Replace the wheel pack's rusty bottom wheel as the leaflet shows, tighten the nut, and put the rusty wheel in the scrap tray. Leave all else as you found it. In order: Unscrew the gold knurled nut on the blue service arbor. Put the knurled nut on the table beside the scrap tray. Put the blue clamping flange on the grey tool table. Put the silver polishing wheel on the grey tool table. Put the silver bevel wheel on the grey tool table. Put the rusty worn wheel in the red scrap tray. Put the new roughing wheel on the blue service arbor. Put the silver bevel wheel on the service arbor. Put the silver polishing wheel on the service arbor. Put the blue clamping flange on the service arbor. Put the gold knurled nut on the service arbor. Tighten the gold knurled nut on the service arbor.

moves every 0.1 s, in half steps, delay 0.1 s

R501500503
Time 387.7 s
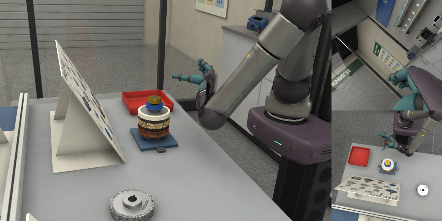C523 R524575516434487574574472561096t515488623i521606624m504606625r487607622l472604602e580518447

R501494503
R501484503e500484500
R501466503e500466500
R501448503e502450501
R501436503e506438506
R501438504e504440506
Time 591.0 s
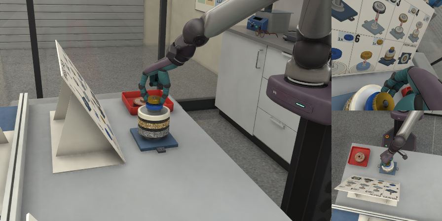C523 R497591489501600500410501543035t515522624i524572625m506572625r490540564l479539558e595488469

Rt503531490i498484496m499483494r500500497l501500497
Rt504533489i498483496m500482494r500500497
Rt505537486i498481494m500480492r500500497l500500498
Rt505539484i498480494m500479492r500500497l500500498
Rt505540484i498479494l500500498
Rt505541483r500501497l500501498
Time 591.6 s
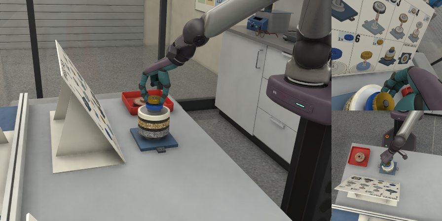C523 R497591489501600500410501543034t515522624i524571625m506571625r491540559l479539553e595488469

Ri497479493m499478491
R501498503500508500500l500501499
R502500505500518500500r499501499l500501499
R504500506500524500500
R504500506500526500500
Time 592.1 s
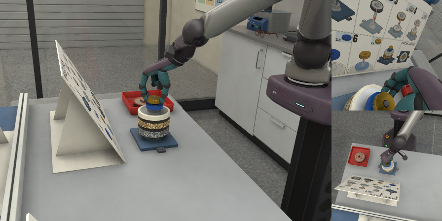C523 R497591489501600500413501550034t512523624i524571625m505572625r490541557l479541551e595491466

R504500506500528500500t508541483r500502499l500501499
R504500506500528500500
R503498503500496500500
Rt512541483
R502498505
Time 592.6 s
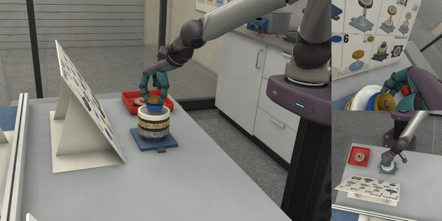C523 R497591489500600500417500555033t511523624i524570625m505572625r490543556l478542551e596493463

hold
hold
R503498503500510500500
R503498503499518502500
hold
R503498503500510500500
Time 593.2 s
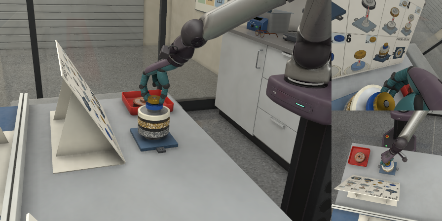C523 R497591489500600500419500558033t511523624i524570625m505572625r490543556l478542551e596494462

Rt513541483
R502498505500504500500
hold
hold
R503498503500506500500t513541482i497479493
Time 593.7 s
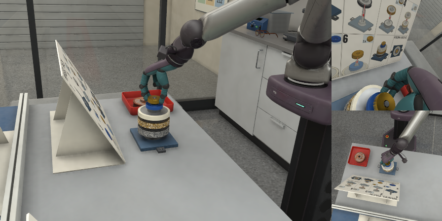C523 R497591489500600500420500560033t511523624i524570625m505572625r490543556l478542551e596495461

R503498503500510500500
hold
hold
hold
R502498505500508500500
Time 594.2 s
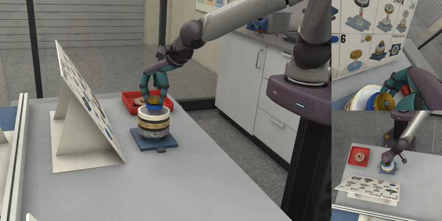C523 R497591489500600500422500563033t512523624i525570625m506572625r490543556l478542551e596496460

R503498503500510500500t513541482m500477491
R503498503500510500500
hold
hold
hold
Rt508522494i497489497m499487496
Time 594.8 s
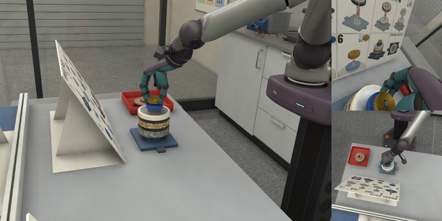C523 R497591489500600500424500565034t513523624i525570625m507573626r490543556l478542551e597497459

R501498503500502500500t499500500i500499500m500499500
R503498503500500500500t500498500i500502500m500502500
R503498503500498500500t500496500i500504500m500504500
R503498503500500500500t502489500i499510500m500509500r500499502l500499501
R501494503500504500500t502483500i500519500m499516499r500496504l501498505
R499484502t502488500i499513500m499510499r500499505l500499504
R499470502t501495500i499505500r500499503l501498504
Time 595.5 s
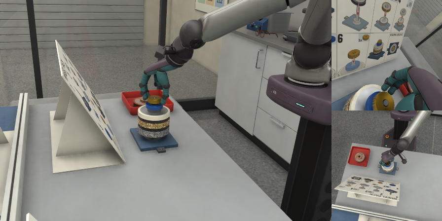C523 R497591489500600501425500566063t514508624i525586626m507586626r490541559l478540553e597497459

R505454504498494499500t501500500m500499500r500501504l500499504
R512440507498484499500l501499504
R523440508500472500500r500501503
R530448511499464502500r500500502
R537462509500460500500l500500501
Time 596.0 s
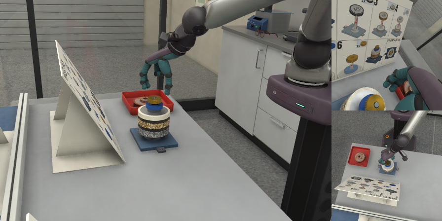C523 R499580489500600500419500558066t515506624i524587625m506587625r490542564l479539559e603487467

R541468511500458500500r500499501
R541472511500456500500r500499501
R543472511500456500500
R544472514500458500500
R544474514500462500500
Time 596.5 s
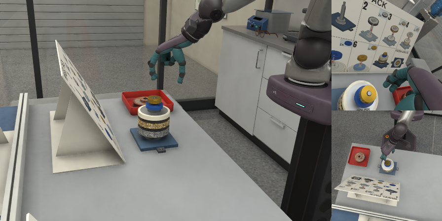C523 R507574491500600500405500532066t515506624i524587625m506587625r490540565l479539559e610477482

R538478512500470500500
R529484508500480500500
R518492504500490500500
R509496503
hold
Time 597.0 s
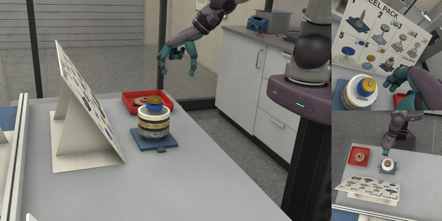C523 R514570493500600500401500512066t515506624i524587625m506587625r490540566l479539559e616471498

hold
hold
hold
hold
hold
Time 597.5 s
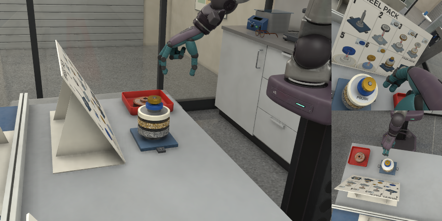C523 R514570493500600500401500512066t515506624i524587625m506587625r490540566l479539559e616471498

hold
hold
hold
hold
hold
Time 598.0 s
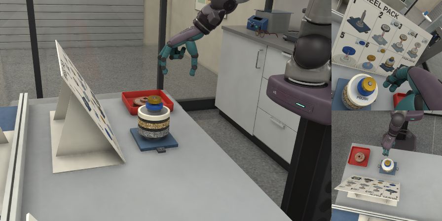C523 R514570493500600500401500512066t515506624i524587625m506587625r490540566l479539559e616471498

done
